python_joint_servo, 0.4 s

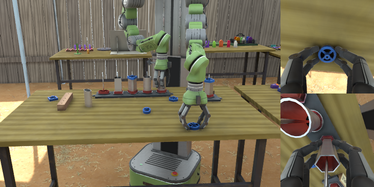R joints -56 -32 63 75 130 135 6, 266 81 56, 0 0 -100, -100 -1 0, 24, tips 19 -20 146, 18 20 146, -18 20 146, -18 -19 146. L joints 18 34 24 28 32 -103 -41, 612 376 15, 1 0 -100, -58 81 0, 41, tips 19 28 146, 18 -30 147, -18 -30 147, -18 29 147. Torso joints 777. Base. Camera 1600 668 478, -84 -45 -31, -47 88 -2
right.servo_j([-0.986, -0.554, 1.103, 1.308, 2.262, 2.355, 0.100])
right.gripper.move(0.024)
right.move_thumb(0.019, -0.020, 0.146)
right.move_index(0.018, 0.020, 0.146)
right.move_middle(-0.018, 0.020, 0.146)
right.move_ring(-0.018, -0.019, 0.146)
left.servo_j([0.323, 0.592, 0.421, 0.488, 0.560, -1.800, -0.712])
left.gripper.move(0.041)
left.move_thumb(0.019, 0.028, 0.146)
left.move_index(0.018, -0.030, 0.147)
left.move_middle(-0.018, -0.030, 0.147)
left.move_ring(-0.018, 0.029, 0.147)
torso.move(0.777)
base.move(0.000, 0.000, 0.000)

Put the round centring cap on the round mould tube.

right.servo_j([-0.987, -0.566, 1.138, 1.303, 2.236, 2.391, 0.076])
right.gripper.move(0.036)
right.move_thumb(0.019, -0.027, 0.146)
right.move_index(0.018, 0.027, 0.146)
right.move_middle(-0.018, 0.026, 0.146)
right.move_ring(-0.018, -0.027, 0.146)
left.servo_j([0.323, 0.594, 0.417, 0.485, 0.558, -1.798, -0.713])
left.gripper.move(0.022)
left.move_thumb(0.019, 0.025, 0.146)
left.move_index(0.018, -0.026, 0.146)
left.move_middle(-0.018, -0.025, 0.146)
left.move_ring(-0.018, 0.024, 0.146)
